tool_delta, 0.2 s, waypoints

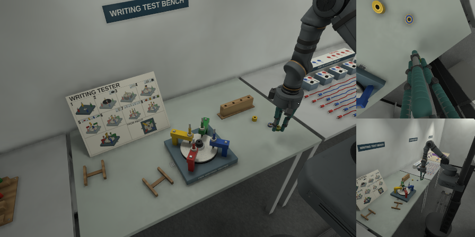R 404 698 697, 0 100 0, 91 0 42, 24. Base. Camera 786, -4 66 75, 100 7 0

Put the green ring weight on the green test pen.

R522454479500500500496 B500500500
